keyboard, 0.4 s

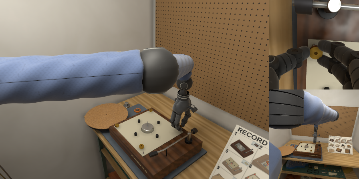R 224 658 801, 0 100 0, -82 0 -58, 12, tips 0 -18 176, 15 16 178, -15 17 178. Base. Camera 796, -2 47 88, 100 5 0

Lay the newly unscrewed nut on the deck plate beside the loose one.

> a65 r2 s19 x12
